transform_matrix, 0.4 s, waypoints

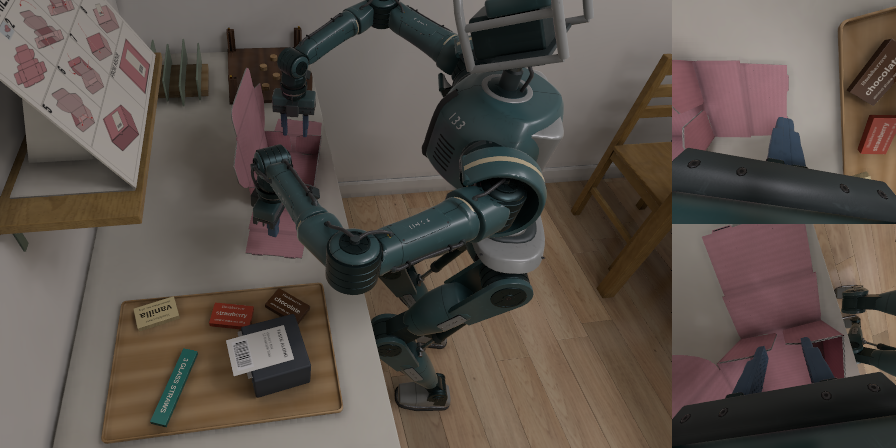R 490 -207 82, -3 1 -100, -100 -3 3, 45. L 479 172 90, 3 -2 -100, 19 98 -1, 0. Base. Camera 308 908 953, 3 -67 -74, -99 -11 6
right matrix: 0.028 -0.999 -0.026 0.490 -1.000 -0.028 0.010 -0.207 -0.010 0.026 -1.000 0.082; gripper: 0.045
left matrix: -0.981 0.194 0.028 0.479 0.194 0.981 -0.015 0.172 -0.030 -0.009 -0.999 0.090; gripper: 0.000
base: 0.000 0.000 0.000

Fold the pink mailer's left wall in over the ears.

right matrix: 0.028 -0.999 -0.044 0.486 -1.000 -0.028 0.004 -0.210 -0.005 0.044 -0.999 0.062; gripper: 0.047
left matrix: -1.000 -0.014 0.005 0.481 -0.013 0.998 0.055 0.200 -0.005 0.054 -0.999 0.027
